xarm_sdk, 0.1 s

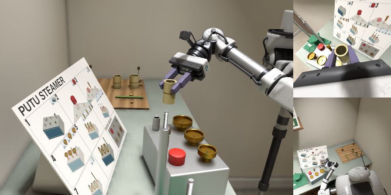R 624 310 226, 52 68 -52, 80 -60 0, 35. Camera 585 1030 473, 13 -92 -37, -99 -16 6
arm.set_servo_cartesian([624.0, 310.0, 226.1, 180.0, -59.0, 52.9])
arm.set_gripper_position(269)

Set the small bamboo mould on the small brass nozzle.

arm.set_servo_cartesian([594.1, 356.7, 227.1, 180.0, -59.0, 56.4])
arm.set_gripper_position(225)
